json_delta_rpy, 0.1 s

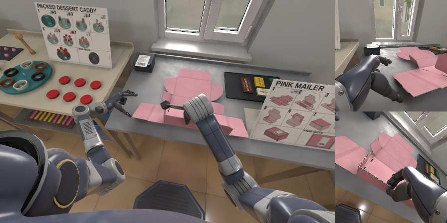R 429 -16 874, -14 0 -99, 99 -2 -14, 0, tips 15 38 124, 24 50 124, 6 50 124, -10 43 56, -22 42 51. L 507 281 816, 22 -71 -67, -94 2 -34, 96, tips 15 12 123, 24 -105 124, 6 -106 125, -10 -40 66, -22 -39 60. Base. Head 10 57. Camera 102 14 1429, 54 10 -84, 18 -98 0

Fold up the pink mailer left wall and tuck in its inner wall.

{"left": {"position": {"x": -0.5, "y": -9.6, "z": -0.9}}}
